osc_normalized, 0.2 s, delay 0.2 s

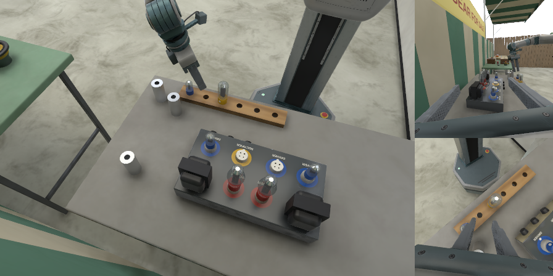R 537 -330 129, -22 21 -95, 69 72 0, 43. L 660 339 254, 32 -94 -7, -94 -33 11, 128. Base. Camera 1045 -39 701, -47 -25 -85, -44 90 -2

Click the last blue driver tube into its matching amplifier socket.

[-0.041, -0.153, -0.043, -0.008, 0.002, -0.379, 0.33, -0.001, -0.003, 0.002, 0.000, 0.000, 0.000, -1.00, 0.000, 0.000, 0.000]
